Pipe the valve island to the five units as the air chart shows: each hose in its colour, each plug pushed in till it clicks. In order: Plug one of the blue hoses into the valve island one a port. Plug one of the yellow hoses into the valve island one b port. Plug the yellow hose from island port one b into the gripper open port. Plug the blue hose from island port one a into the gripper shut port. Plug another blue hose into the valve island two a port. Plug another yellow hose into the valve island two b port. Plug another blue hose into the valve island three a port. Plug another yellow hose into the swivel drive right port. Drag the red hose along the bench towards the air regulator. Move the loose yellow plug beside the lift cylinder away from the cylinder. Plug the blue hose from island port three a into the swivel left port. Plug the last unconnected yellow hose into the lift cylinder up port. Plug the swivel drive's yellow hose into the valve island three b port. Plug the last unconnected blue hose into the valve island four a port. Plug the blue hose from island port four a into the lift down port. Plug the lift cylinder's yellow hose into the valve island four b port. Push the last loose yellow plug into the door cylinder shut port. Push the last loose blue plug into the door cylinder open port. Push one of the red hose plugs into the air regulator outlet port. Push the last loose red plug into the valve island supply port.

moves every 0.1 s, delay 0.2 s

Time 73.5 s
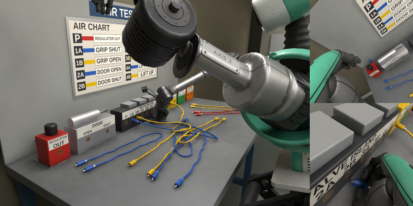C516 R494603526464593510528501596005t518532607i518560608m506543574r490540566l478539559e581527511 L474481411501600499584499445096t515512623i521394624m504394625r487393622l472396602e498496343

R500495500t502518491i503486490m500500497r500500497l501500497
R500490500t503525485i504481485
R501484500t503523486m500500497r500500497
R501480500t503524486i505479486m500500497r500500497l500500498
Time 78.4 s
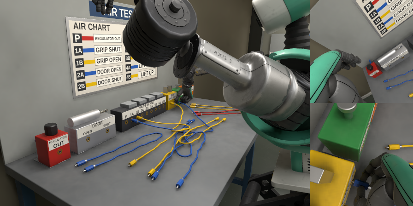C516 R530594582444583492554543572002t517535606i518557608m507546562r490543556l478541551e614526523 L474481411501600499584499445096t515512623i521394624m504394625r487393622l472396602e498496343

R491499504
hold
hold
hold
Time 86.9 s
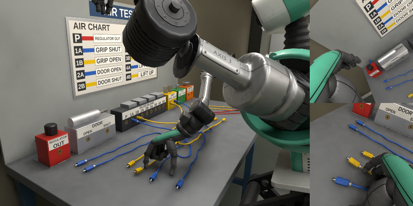C516 R499598408483593467411500545050t515502624i514591625m507543574r490540566l479539560e560524487 L474481411501600499584499445096t515512623i521394624m504394625r487393622l472396602e498496343

R497500491t501511487i501487483
R496499487502501499500t501512483i501490485e493505487
R495500487503501499500t500509487i501491493e493512487
R495500487503501499500t501511494i501490499e493515486
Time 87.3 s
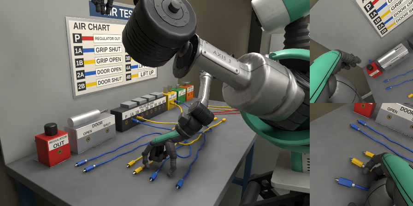C516 R498599407483593467411500546038t516509619i516581615m507543574r490540566l479539560e558524485 L474481411501600499584499445096t515512623i521394624m504394625r487393622l472396602e498496343

R496501488502501499500t501510498i501495500e495514489
R497504493501501499500t500504500i500495500e497513493
R499508497i500497500e500514498
R500510500t500499500i500497500e501515501
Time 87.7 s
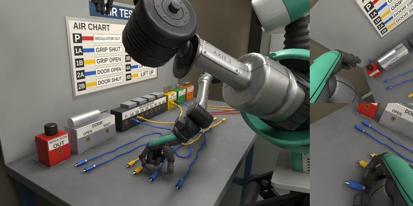C516 R496599401485595471412500547019t517523607i517570608m507543574r490540566l479539560e556529480 L474481411501600499584499445096t515512623i521394624m504394625r487393622l472396602e498496343

R500508501t500502500e502513501
R500505501t500502499e501509501
Rt501504498i501496498m500500499r500500499l500500499
Rt500501500i500500499m499500500r499500500l501500500
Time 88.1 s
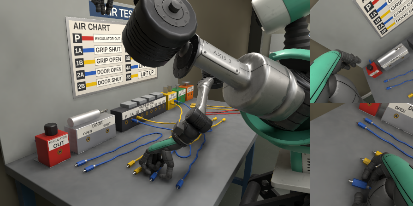C516 R496603401485595472412500547016t517524607i517567608m507543574r490540566l479539560e556535479 L474481411501600499584499445096t515512623i521394624m504394625r487393622l472396602e498496343

Rt501501500i500501500
Rt500501501i500499501r500500501l500500501
Rt500505500i500496501e501504501
R500500500499500501500t500505500i500495500
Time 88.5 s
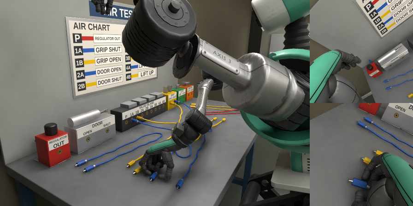C516 R496603401485595472412500547013t517526606i518566607m506543574r490540566l479539559e556536480 L474481411501600499584499445096t515512623i521394624m504394625r487393622l472396602e498496344

Ri500495500m501500500e503510503
Rt500502500i500495500e503512503
Rt500502500i501495500e503512503
R501500500499500500500t500502500i501495500
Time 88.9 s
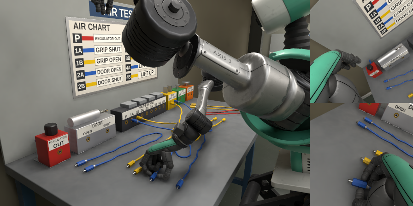C516 R496603401484594471412500547006t517531606i518562608m506543574r490540566l478539560e557538480 L474481411501600499584499445096t515512623i521394624m504394625r487393622l472396602e498496343

Rt501501499i501497498r500500499e503510502
Rt501511494i502489493m500500498r500500497l500500498e504511502
R500496500t503520488i504482486m500500497l501500497
R500490500500500501500t503523486i505480485m500500497r500500497
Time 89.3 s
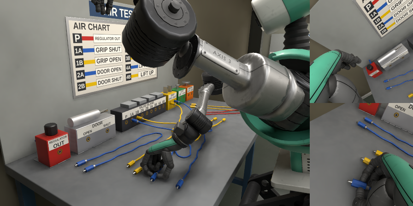C516 R496603401484594470412500547004t517532607i519558609m507543574r490540566l478539560e558542481 L474481411501600499584499445096t515512623i521394624m504394625r487393622l472396602e498496344

R500484500t503523486i505478485m500500497r500500497l501501497
R501480500t503523486m500500497r500500497
R501481500m500500497r500500497l500500498
R500484499t503523485m500500497r500500497l500500498e498488501
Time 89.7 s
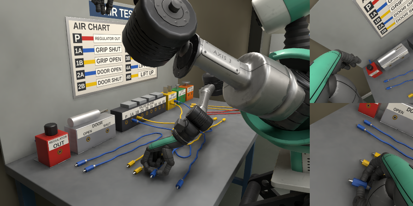C516 R496599401483594470412500547001t518534605i519557607m507543571r490540563l479540557e558542482 L474481411501600499584499445096t515512623i521394624m504394625r487393622l472396602e498496343

R500490499e498490500
Ri505478484m500500497r500501497l500501498
hold
Rm500500497l500501498
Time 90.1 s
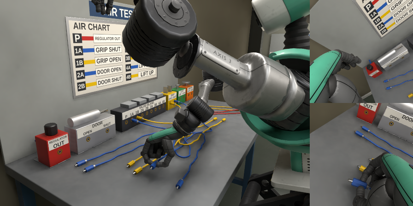C516 R496593401483594470412500547001t518534606i518557608m507543567r490540559l479540554e558538482 L474481411501600499584499445096t515512623i521394624m504394625r487393622l472396602e498496343

R500499501
R500497508499504499500m500501498r499501499
R500494517498508497500
R501491527497513496500
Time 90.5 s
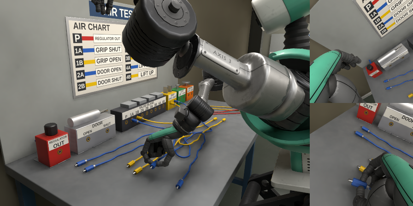C516 R496593401484594470412500547001t518534606i519557608m507543564r490541557l478541552e558538482 L474481411501600499584499445096t515512623i521394624m504394625r487393622l472396602e498496343

R501489535496516495500m500501500r500502499l500501499
R501489538495518495500
R501492539495518495500
R501496538495518495500
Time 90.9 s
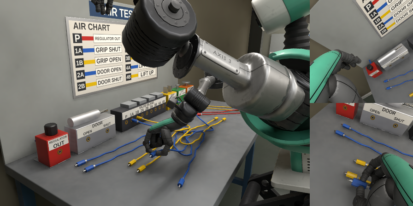C516 R496589413483593468423508564001t518534606i519557608m507545563r490542556l478542551e560537488 L474481411501600499584499445096t515512623i521394624m504394625r487393622l472396602e498496343

R501498538495518495500
R501499539495519496500
R501499539494519497500
R501499539494518497500
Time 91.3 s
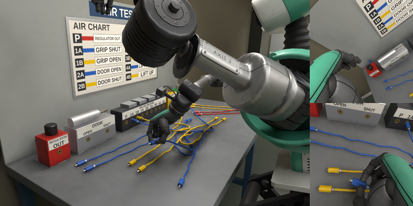C516 R497587429480592466443518580002t518535606i519557608m507545563r490543556l478542551e566537495 L474481411501600499584499445096t515512623i521394624m504394625r487393622l472396602e498496343

R501499538494518497500
R501499538494518498500
R501500538493518498500
R502500538493519499500
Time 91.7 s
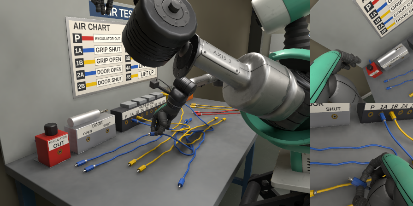C516 R497587445474590464467527590001t519535606i519557608m507545563r490543556l478542551e572539502 L474481411501600499584499445096t515512623i521394624m504394625r487393622l472396602e498496343

R502499538493519499500
R502499538493518500500
R502499538493518500500
R502500538494518501500
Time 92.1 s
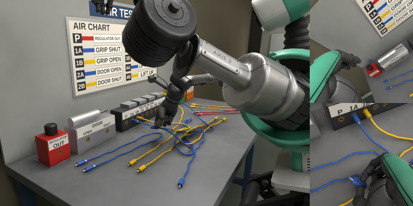C516 R497587460466586463492537593001t519535606i519557608m507545563r490543556l478542551e579540508 L474481411501600499584499445096t515512623i521394624m504394625r487393622l472396602e498496343

R502499538494518501500
R502499537493518501500
R502500537493519502500
R502500537494519503500
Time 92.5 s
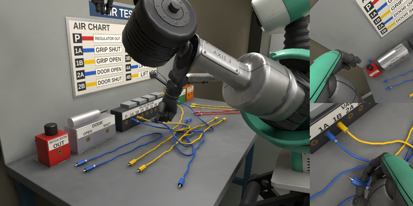C516 R497586474456583465513545589001t519535606i519557608m507545563r490543556l478542551e587541513 L474481411501600499584499445096t515512623i521394624m504394625r487393622l472396602e498496343

R501500537494518503500
R501500537494518503500
R500502537495518503500
R492507536496515503500
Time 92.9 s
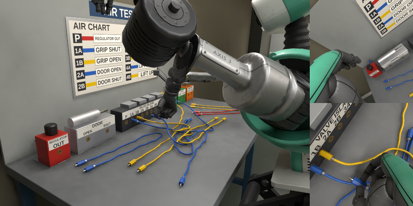C516 R498586492444577471536555576001t519535606i519557608m507545563r490543556l478542551e593542516 L474481411501600499584499445096t515512623i521394624m504394625r487393622l472396602e498496343

R484513534497511503500
R481516525498506502500
R484513515
R490508507
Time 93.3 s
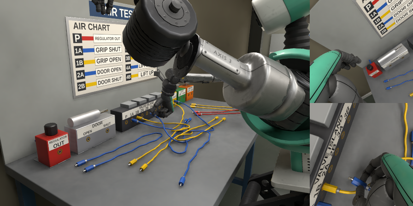C516 R494589505436574478547560565001t519535606i519557608m507545563r490543556l478542551e595544516 L474481411501600499584499445096t515512623i521394624m504394625r487393622l472396602e498496343

hold
hold
hold
hold
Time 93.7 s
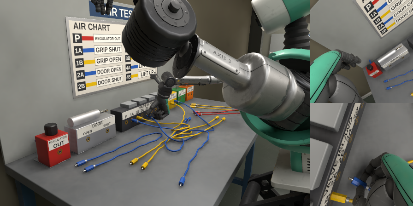C516 R490593509435573479547561564001t519535606i519557608m507545563r490543556l478542551e592545515 L474481411501600499584499445096t515512623i521394624m504394625r487393622l472396602e498496343

hold
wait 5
Rt501522485i505478483
hold
hold
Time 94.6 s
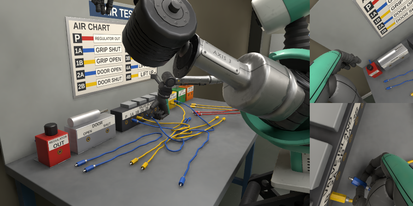C516 R490593509435573479547560564001t519535606i519557608m507545563r490543556l478542551e592545515 L474481411501600499584499445096t515512623i521394624m504394625r487393622l472396602e498496343

R499499501499497498500
R497500502498493496500
R496500503498491494500
R496500503498491494500
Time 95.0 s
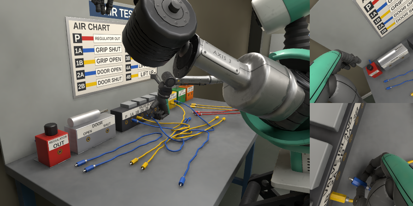C516 R490593509436574478547560564001t518535606i519557608m507545563r490543556l478542551e592545515 L474481411501600499584499445096t515512623i521394624m504394625r487393622l472396602e498496343

R497500502499493495500
R499500502499495497500
hold
hold
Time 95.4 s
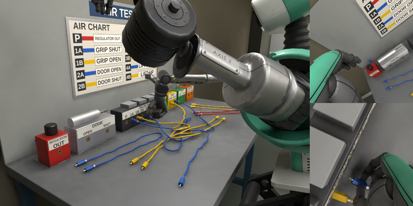C516 R489594510444577469544559568001t518535606i519557608m507545563r490543556l478542551e588544513 L474481411501600499584499445096t515512623i521394624m504394625r487393622l472396602e498496343

hold
R496500503
R493500505
R493500504
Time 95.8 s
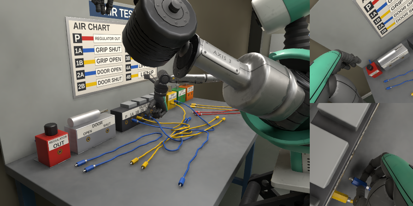C516 R489594510447578467543558569001t518535606i519557608m507545563r490543556l478542551e588543513 L474481411501600499584499445096t515512623i521394624m504394625r487393622l472396602e498496343

R495499503
R497499502
R498498503
hold
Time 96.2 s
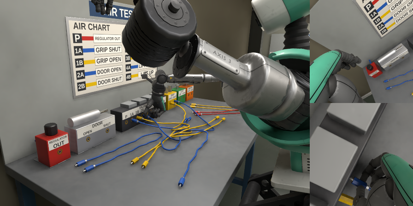C516 R486594512447578467543558569001t518535605i519557608m507545563r490543556l478542551e585543512 L474481411501600499584499445096t515512623i521394624m504394625r487393622l472396602e498496343

hold
hold
R498498502
R496497503
R495497504
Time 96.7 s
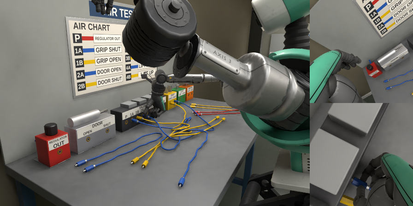C516 R486594512447578467543558569001t518535606i519557608m507545563r490543556l478542551e585543511 L474481411501600499584499445096t515512623i521394624m504394625r487393622l472396602e498496343

R493498505
R492498505
R491498506
hold
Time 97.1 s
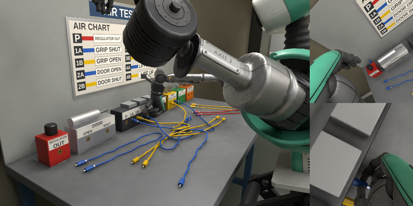C516 R485594513447578467544558569001t516535605i518557608m507545563r490543556l478542551e583543511 L474481411501600499584499445096t515512623i521394624m504394625r487393622l472396602e498496343

R494497504
hold
hold
R499498501
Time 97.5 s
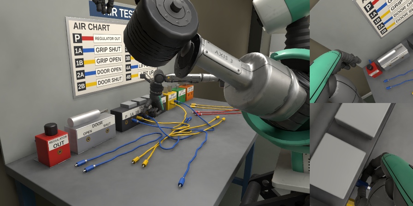C516 R484594514447578467544558568001t516536605i518557608m507545563r490543556l478542551e582543510 L475481410501600499584499445096t515512623i521394624m504394625r487393622l472396602e498496343

R502499499
R502499498500499500500
hold
hold
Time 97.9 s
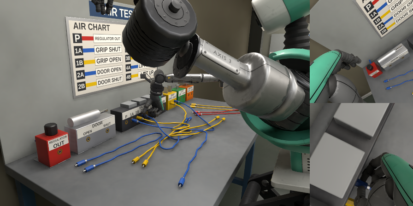C516 R484594514447578467543558569001t517535606i519557608m507545563r490543556l478542551e583543510 L474481411501600499584499445096t515512623i521394624m504394625r487393622l472396602e498496343

hold
Rt501512494i502487493
R501499500501500501500t499500500i500499500
R501499500501501502500t500499500i499500500
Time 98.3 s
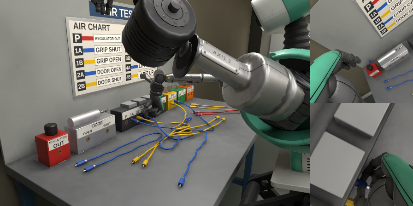C516 R484594514447578467543558569001t517535606i519557608m507545563r490543556l478542551e583543511 L474481411501600499584499445096t515512623i521394624m504394625r487393622l472396602e497496343

R500498500t499498500i497501499
R504492500500500500500t499498500i499501499
R510484499500499499500t499497499i499501499
R520477492t500492499i499508498m500499504r500498504l500498503
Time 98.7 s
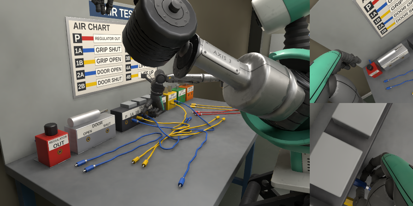C516 R484593513446578468543558569005t517533606i519560609m507545563r490543556l478542551e584543511 L474481411501600499584499445096t515512623i521394624m504394625r487393622l472396602e498496343

R528475483500498499500t499490500i498512498m500499506r500499504l500499503
R529478473502494498500t500493501i499510500m500500506r500498507l500499503
R524483466504489498500m499500506l501498504
R512492465506485497500m499499505r500500504
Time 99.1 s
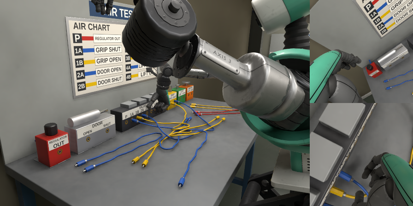C516 R491586510447578467543558569015t517526606i517567607m507544566r490542559l478541553e590540515 L474481411501600499584499445096t515512623i521394624m504394625r487393622l472396602e498496343

R501498468507483497500m500499504r500500502l501499503
R494501469507481498500r500500502
R493502471507481499500m500500501l500500502
R493502471507481499500r500500502
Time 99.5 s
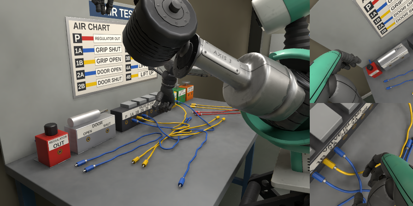C516 R497581495457583464528550582020t517523607i517572608m506543573r490541564l479539557e592539516 L474481411501600499584499445096t515512623i521394624m504394625r487393622l472396602e498496343

R494501470508482500500l500500502
R494501470508482501500
R494501471508482501500
R494502471508481502500
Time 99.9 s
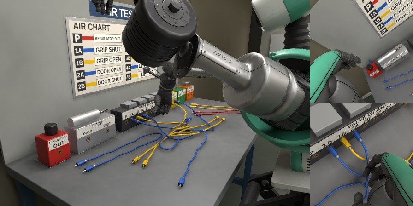C516 R495582483468587463504540591020t517523607i517572608m506543574r490541566l478539559e586538513 L474481411501600499584499445096t515512623i521394624m504394625r487393622l472396602e498496343

R494502471507482502500
R494502470507482503500
R494501471507482503500
R495501471507481504500
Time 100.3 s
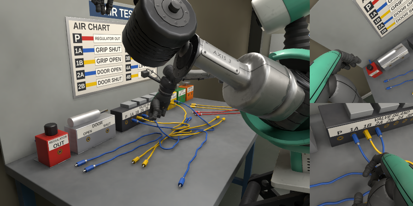C516 R492583471475590465479530593020t517523607i517572608m506543574r490541566l478539560e582537510 L474481411501600499584499445096t515512623i521394624m504394625r487393622l472396602e498496343

R495501471506482505500
R495502471506482505500
R494502471506482505500
R494502471506481505500
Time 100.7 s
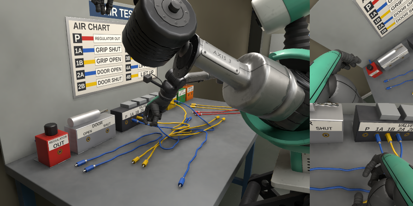C516 R490584459479592468454519587020t517523607i517572608m506543574r490541566l478539560e578537508 L474481411501600499584499445096t515512623i521394624m504394625r487393622l472396602e498496343

R495502471505482506500
R495502471504482506500
R495504470504482506500
R494509465503485506500
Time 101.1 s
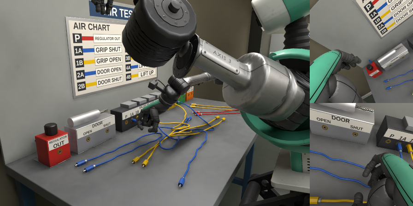C516 R488585447480593470431508572020t517523607i517572608m506543574r490541566l478539560e574537505 L474481411501600499584499445096t515512623i521394624m504394625r487393622l472396602e498496343

R494514462502489505500
R494515467501494503500
R496512477
R498507489
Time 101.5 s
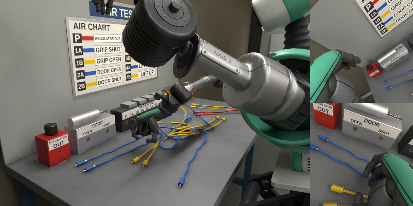C516 R485589435480593470419501558020t517523607i517572608m506543574r490541566l478539560e570539500 L474481411501600499584499445096t515512623i521394624m504394625r487393622l472396602e498496343

hold
hold
hold
R494500500t500497500i500502500
